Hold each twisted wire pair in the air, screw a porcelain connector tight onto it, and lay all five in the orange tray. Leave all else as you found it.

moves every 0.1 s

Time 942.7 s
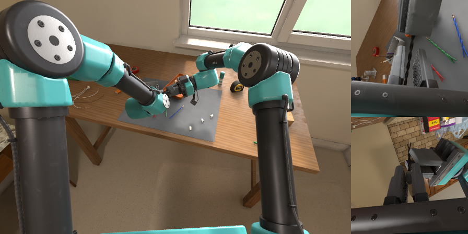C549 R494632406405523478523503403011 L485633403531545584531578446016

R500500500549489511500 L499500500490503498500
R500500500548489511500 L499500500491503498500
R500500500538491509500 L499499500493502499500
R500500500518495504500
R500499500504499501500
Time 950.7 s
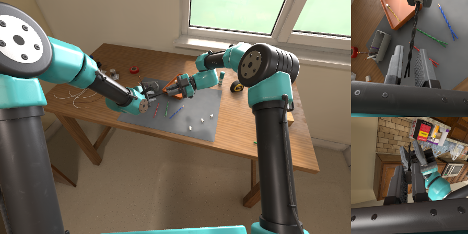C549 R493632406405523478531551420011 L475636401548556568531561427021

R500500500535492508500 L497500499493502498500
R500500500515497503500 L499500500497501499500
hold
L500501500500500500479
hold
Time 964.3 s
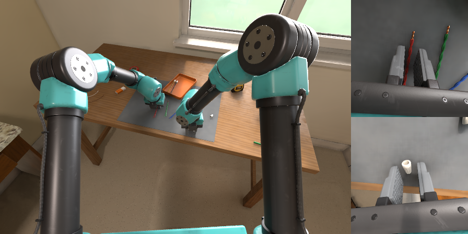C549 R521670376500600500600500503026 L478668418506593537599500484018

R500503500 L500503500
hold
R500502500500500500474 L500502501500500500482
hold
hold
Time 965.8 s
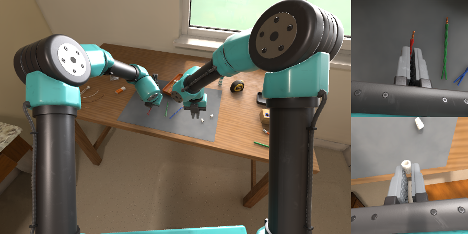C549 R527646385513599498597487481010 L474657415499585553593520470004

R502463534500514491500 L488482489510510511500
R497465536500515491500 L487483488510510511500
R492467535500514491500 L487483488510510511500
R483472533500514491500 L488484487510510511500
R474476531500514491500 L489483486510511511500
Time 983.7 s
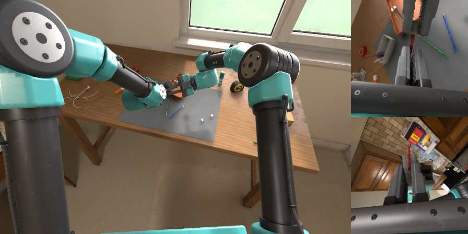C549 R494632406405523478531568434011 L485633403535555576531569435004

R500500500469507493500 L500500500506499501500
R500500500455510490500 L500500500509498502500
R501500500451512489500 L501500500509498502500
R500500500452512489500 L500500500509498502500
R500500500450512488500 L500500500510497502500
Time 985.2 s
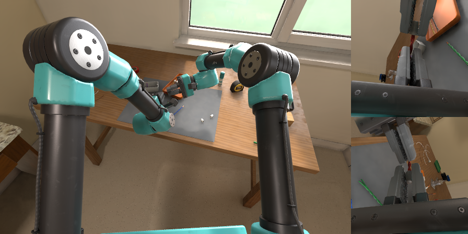C549 R494632406405523478470417546011 L485633402520512597527595483004

R500500500451511489500 L501500500510497502500
R500500500451512489500 L500501500509497502500
R500500500451512488500 L500501500509498503500
R500500500451512488500 L500500500509498503500
R500500500451512489500 L500500500509498502500
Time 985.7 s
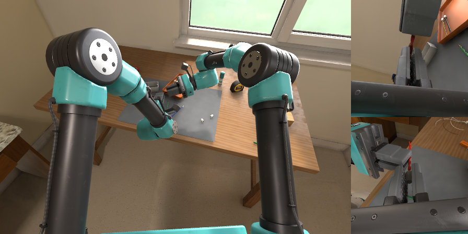C549 R494632406405523478477497597011 L485633402516495599523597501004

R500500500451512489500 L501501500509498502500
R500500500450512489500 L500501500510498502500
R500500500450512489500 L500500500510498502500
R499500500451512489500 L500500500509498502500
R500500500451512488500 L500500500509498502500
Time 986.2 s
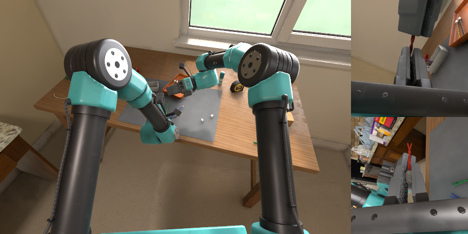C549 R494632406405522478505580560011 L485634402512478597519596519004

R500500500451512488500 L500500500510498503500
R499500500450512488500 L500501500510498503500
R500500500451512489500 L500500500509498502500
R500500500456511490500 L501500500508498502500
R500500500475506494500 L501500500505498501500
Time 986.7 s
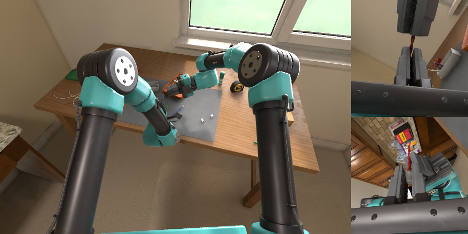C549 R494632405405522478527593476011 L485634402510463592514592536004

R500501500492502498500
hold
R499500500
L500500500500500500517
hold
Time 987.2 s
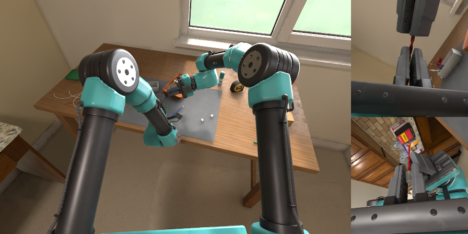C549 R493632406405522479528592473011 L485634402509462592514592536010

L500500500
hold
R500500500504499501500 L499500500499501500500
R500500500523494505500 L498500500495502499500
R500500500541490509500 L497500500491503498500
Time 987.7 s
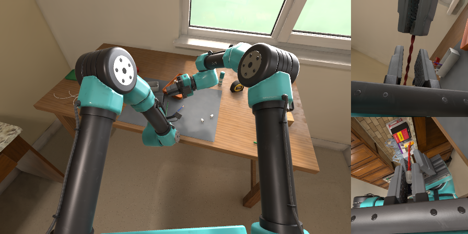C549 R493632405405523478524597497011 L485634403511467594515594532021

R500500500548488511500 L497501499490503498500
R500500500549488512500 L497501499489503498500
R500500500549488512500 L497501500489504498500
R501500500549488511500 L497500500490504498500
R500500500549489511500 L497500500490504498500
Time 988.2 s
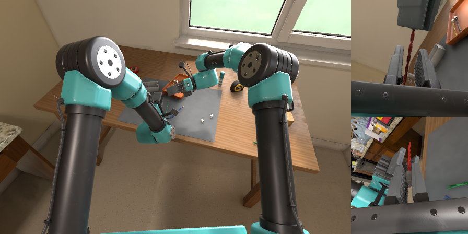C549 R494632406405523478496560580011 L483634402516485598521597511021

R500500500548489512500 L497500499489504498500
R500500500549488512500 L496501499489503498500
R500500500549488511500 L496501500489503498500
R500500500549488511500 L496500500489504497500
R500500500550488511500 L497500500489504497500
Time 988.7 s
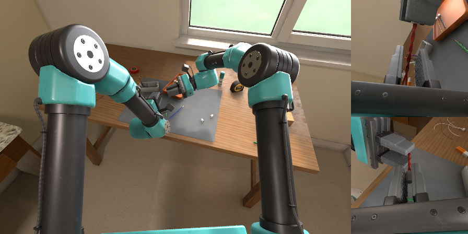C549 R493632406405523478472468590011 L481634402523504597526596490021

R500500500549488511500 L497501499490503498500
R500500500549488512500 L496501499490503498500
R500500500549488512500 L496501500489504498500
R500500500548488511500 L497500500489504497500
R500500500549488511500 L497500499489504497500
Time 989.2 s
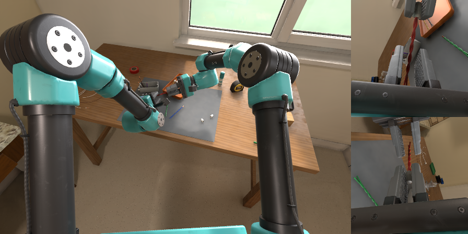C549 R493632405405523478473405518011 L479635402530522593529591469021

R500500500549488511500 L496501499490504497500
R500500500549488511500 L496501500490503498500
R500500500550488512500 L496501500489503498500
R500500500549488512500 L497501499489504497500
R500500500549488511500 L497500499490504497500
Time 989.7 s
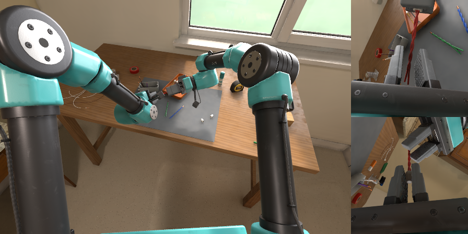C549 R493632405405523478499429430011 L477635401538538584531581450021

R500500500548489511500 L497500500490503497500
R500500500549488512500 L497501500490503497500
R500500500549488511500 L496501499490503497500
R500500500549488511500 L496501499489503497500
R500500500549488512500 L497501500489504497500
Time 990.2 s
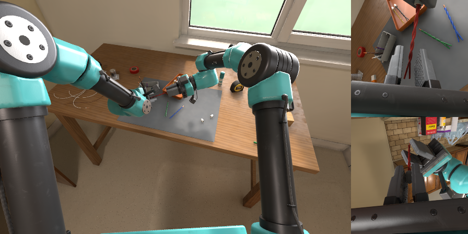C549 R493632405405523478526517405011 L476636401545552573531567433021

R500500500549488512500 L497501500490504497500
R500500500548489511500 L496501499490503497500
R500500500534492508500 L497501499493502498500
R500500500513497503500
L500500500499500500500
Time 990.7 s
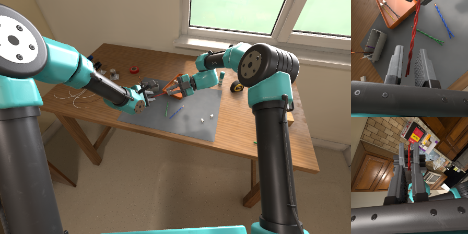C549 R493632406405523478532569435011 L474637401550558564531557424021

L500500500500500500479
R500500500500500500500
hold
hold
hold
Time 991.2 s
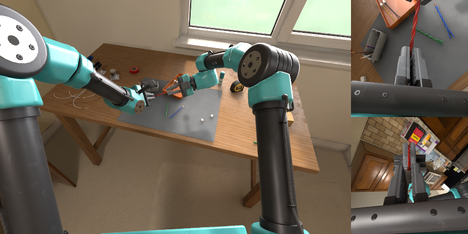C549 R493632406405523479531569435011 L474637401550558564531557424005

R500500500485503497500 L500500500503499501500
R500500500465508492500 L501499500507498501500
R500500500454511489500 L501500500508498502500
R500500500452512488500 L500500501509498502500
R500500500452512489500 L500500501510498502500
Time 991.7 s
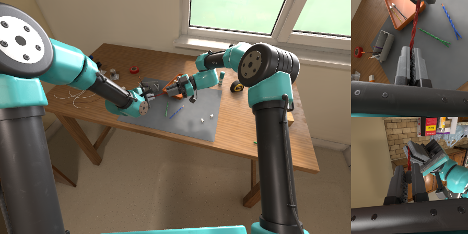C549 R493632406405523479523503403011 L474636401546550573532568434004

R500500500451512489500 L500499500509498502500
R500500500450512489500 L501499500509498502500
R500500500451511489500 L501500500510498502500
R500501500451511489500 L500500500510498502500
R499501500450512488500 L500500501509498502500
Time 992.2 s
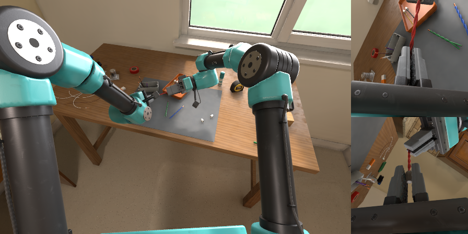C549 R493632406405523478494420441011 L474636401541538583531580449004

R499500500452512489500 L500500501509498502500
R499500499452511489500 L500500500509498502500
R500500499451511489500 L501500500509498502500
R500500500450512489500 L501500501510498502500
R499500500450512488500 L500500501510498502500
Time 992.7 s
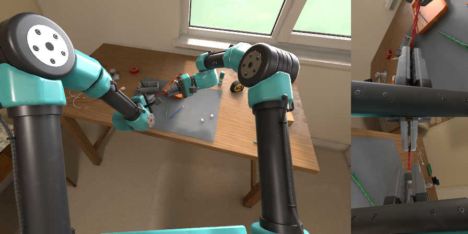C549 R493632406405523478471410532011 L474636401536523590529589465004

R499500500450512488500 L500500500509497502500
R499500500451512489500 L501500500509497503500
R500500500451512489500 L501500501509498503500
R499500499451512488500 L500500501509498502500
R499500499450512488500 L500500500510498502500
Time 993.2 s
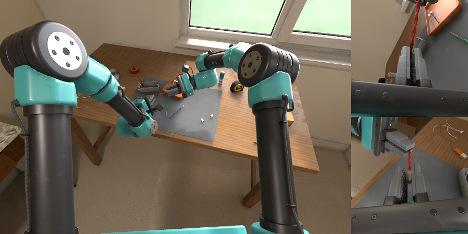C549 R493632406405523478474482595011 L474636401531508595527595483004

R499501500451511489500 L501501500510498502500
R500500500451512489500 L501500501509498503500
R500500500451512489500 L501500501509498503500
R499500500452511489500 L500500500509498502500
R499500500451512488500 L500501501509498502500
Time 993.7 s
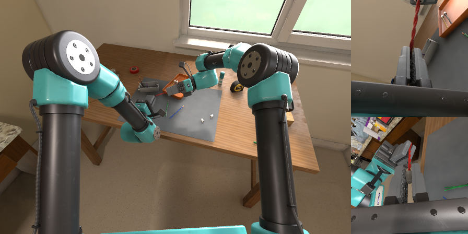C549 R493632406405523478500570571011 L474636401527492596523597501004

R499500500451512488500 L501500501510498502500
R500500499451512489500 L501500500510498502500
R499500499451512489500 L501500500509498502500
R499500500451512489500 L500500500509498503500
R500500500458510490500 L501500500508498502500
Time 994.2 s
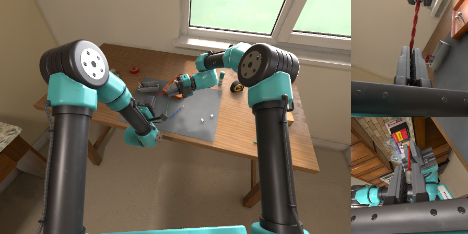C549 R493632405405523479526595485012 L474636401524477594518596519005

R502500500478505495500 L501499500505499501500
R502500501
R501500501
hold
hold
R501500500500500500515
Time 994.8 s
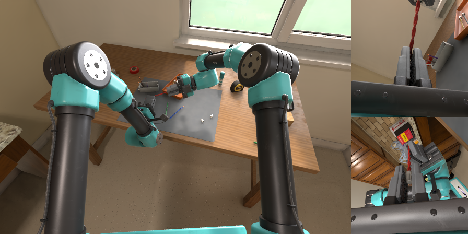C549 R494632406405523478528592473011 L475636401523474594517596522005

hold
L499500500
hold
R505499502
R518496504
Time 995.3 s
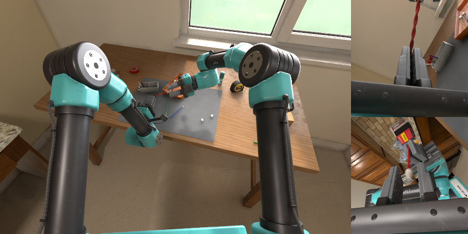C549 R496631406405523478528592473026 L474636401523474594518596522004

R531492507 L501501502497499499500
R541489510 L503502508492496495500
R547489508 L506503513487493493500
R548491501 L508504517485492492500
R540492497508498502500 L510505518485492492500
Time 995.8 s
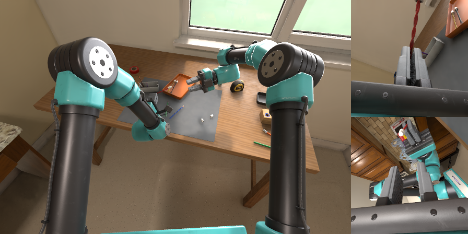C549 R520626409405523478528593475026 L477638407512491599527596506004

R520496497527493506500 L510505518485492492500
R505499499542490510500 L509505518485493492500
R499500500547489511500 L508505518486493492500
R500500500549488511500 L509505518486493493500
R500500500549488511500 L509505518485493493500
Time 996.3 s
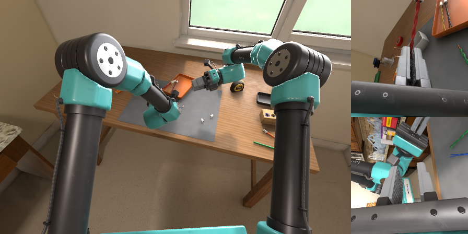C549 R523625408405523478507583555026 L482641418498517598542590485004

R500500500550488512500 L510505518485493492500
R499500500550488512500 L510505517486493492500
R500500500548488511500 L509506516486493492500
R500500500548488511500 L509506516486494491500
R500500500548488511500 L510506517486494491500
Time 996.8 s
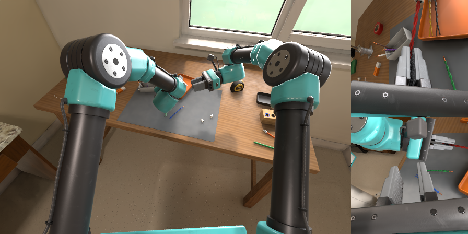C549 R523625408405523478478503598026 L488644427491544589558575469004

R500500500532492508500 L510506517487494491500
R500500500512497503500 L511507517487494490500
L510508517487494490500
L510507517488495490500
L510508517488495490500
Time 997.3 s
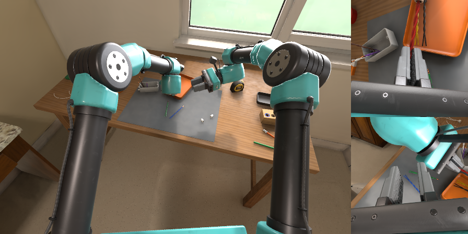C549 R522625408405523478474482595026 L494648436491566575575554461004

L511508517488495490500
L510510516488494489500
L510511515488494489500
L509513515487495490500
L509515513487495490500
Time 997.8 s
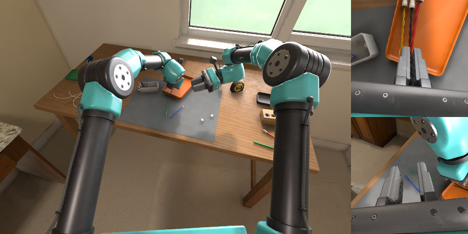C549 R522625408405523478474483595026 L500653445499583556587529460004

L507516509486495489500
L505516505486496489500
L502510501491498493500
L500505499497499497500
L500501499
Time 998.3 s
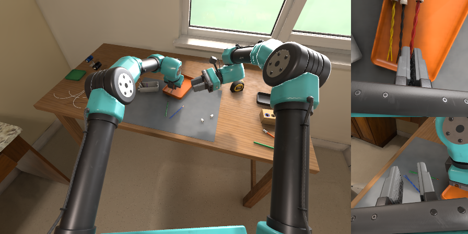C549 R522625408405523478474483595026 L502658447508590543592510462004

hold
L500501500
L500509500
L500518499
L500518499
L500511500
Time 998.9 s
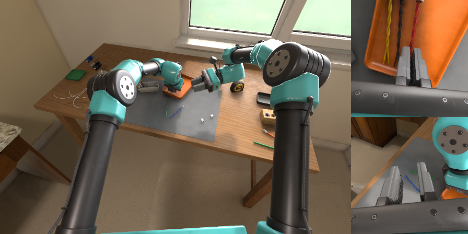C549 R522625408405523478474483595026 L502664447508590543592510462004

L500506500
L500503500500500500511
L501502500
L504502499
L504501498
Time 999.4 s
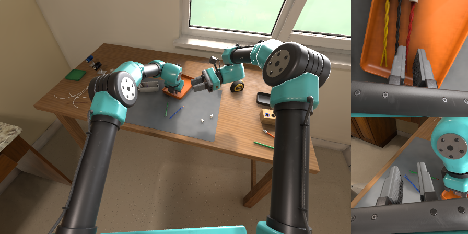C549 R522625408405523478474483595026 L503666447508590543592510462015

hold
hold
hold
hold
hold
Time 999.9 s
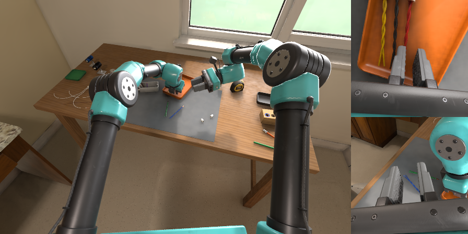C549 R522625408405523478474483595026 L503666447508590543592510462015

R504503499505496496500 L499487497
R507505497510491492500 L498475494500499500513
R508508494512489491500 L497472489499496499500
R508512493512489491500 L496478483498493498500
R508512493511488491500 L490481474498491497500
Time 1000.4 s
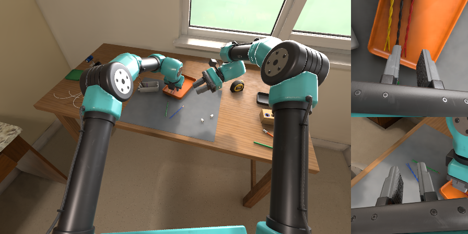C549 R526629406413539470457472586026 L502656442506590542594509467028

R507512493511488490500 L484486466497491497500
R506513492511489490500 L481495463497491497500
R506513492511489490500 L481503462497491497500
R505514493512489491500 L484512470497491497500
R505514493512488491500 L489517480497491497500
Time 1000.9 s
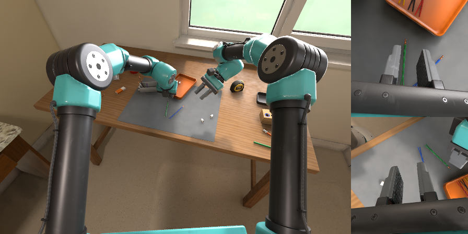C549 R529636402429560463435465567026 L493654423505592539599502484028

R506513494511488490500 L495513490
R505512494511489490500
R505513493511489491500
R505514494511488491500
R504514495511488490500
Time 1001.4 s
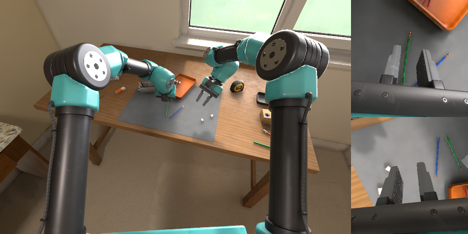C549 R532644399450579464416466543026 L492657421504592538599500488028

R504513495512489490500
R505513494512489491500
R505513495511488491500
R504513496511488491500
R504513496511489491500
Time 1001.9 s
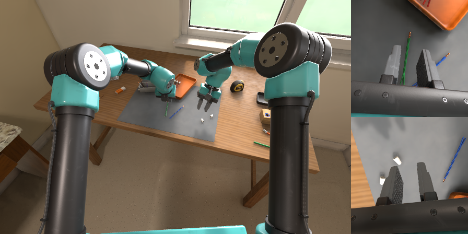C549 R535651396472593475404476516026 L492657421504593538599500488028

R504512496511489491500
R503513497511488491500
R503514497511488491500
R503513498511488491500
R503511500511488492500
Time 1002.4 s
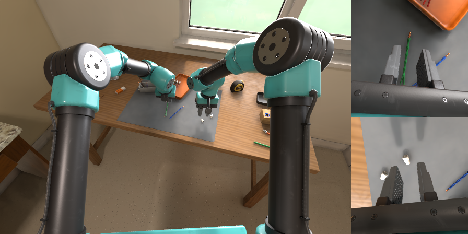C549 R537658394493599491401492490026 L492657421504593538599500488028

R502509500510489493500
R501505500506494495500
hold
R500500500501500500500
hold
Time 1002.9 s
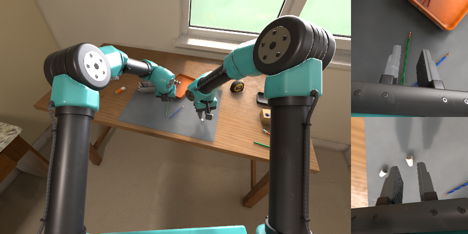C549 R537661394500600500402500480026 L492657421504593538599500488028

hold
R499508506 L499511498500499500490
R497515510500499500500 L499521497
R497518508 L499522498500499500500
R498515504 L499517499
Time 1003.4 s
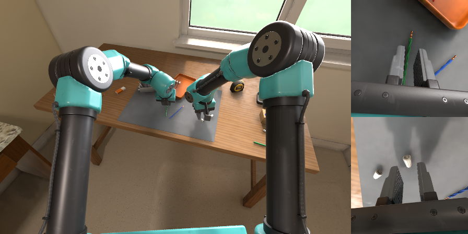C549 R536666397500600500402500479026 L491664420504592538599500490018

R500512501 L500513499
R500508500 L500508500
R500505500 L500505500
hold
R500502500
